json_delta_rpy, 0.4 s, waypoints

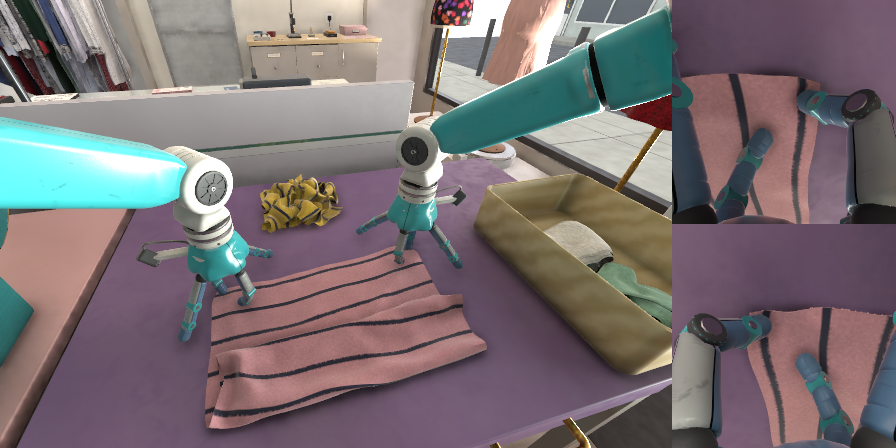R 519 -256 812, -1 0 -100, -71 70 1, 30, tips 0 -21 123, 96 0 108, 0 22 123, -96 0 108. L 499 63 812, 1 0 -100, 70 71 1, 29, tips 0 22 123, 90 0 114, 0 -21 123, -96 0 109. Base. Head -15 38. Camera 159 -22 1197, 76 -20 -61, -26 -97 0

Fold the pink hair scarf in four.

{"right": {"position": {"x": -0.3, "y": 0.1, "z": -2.3}, "rotation": {"roll": 0.0, "pitch": 0.2, "yaw": 0.0}, "grip": 0.22, "thumb": {"thumb_x": 0.0, "thumb_y": 2.1, "thumb_z": 1.3}, "index": {"index_x": 0.2, "index_y": 0.0, "index_z": 0.3}, "middle": {"middle_x": 0.0, "middle_y": -3.0, "middle_z": 0.0}, "ring": {"ring_x": -0.3, "ring_y": 0.0, "ring_z": -0.2}}, "left": {"position": {"x": -0.1, "y": 0.2, "z": -4.5}, "rotation": {"roll": 0.1, "pitch": 0.0, "yaw": 0.0}, "grip": 0.22, "thumb": {"thumb_x": 0.0, "thumb_y": -3.9, "thumb_z": 0.3}, "index": {"index_x": 6.0, "index_y": 0.0, "index_z": -5.0}, "middle": {"middle_x": 0.0, "middle_y": 0.5, "middle_z": 1.0}, "ring": {"ring_x": -0.9, "ring_y": 0.0, "ring_z": -0.5}}}
